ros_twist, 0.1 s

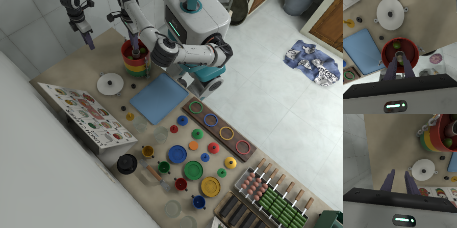R 540 -200 178, 0 0 -100, -20 98 0, 36. L 338 -75 197, 0 0 -100, 5 -100 0, 21. Base. Camera 568 676 1045, -23 -34 -91, -88 48 4

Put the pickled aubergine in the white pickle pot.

right_twist: {linear: {x: 0.000, y: 0.000, z: 0.000}, angular: {x: 0.00, y: 0.00, z: 0.00}}
right_gripper: {position: 0.036}
left_twist: {linear: {x: -0.003, y: -0.009, z: -0.083}, angular: {x: 0.00, y: 0.00, z: 0.00}}
left_gripper: {position: 0.020}
cmd_vel: {linear: {x: 0.000, y: 0.000}, angular: {z: 0.00}}
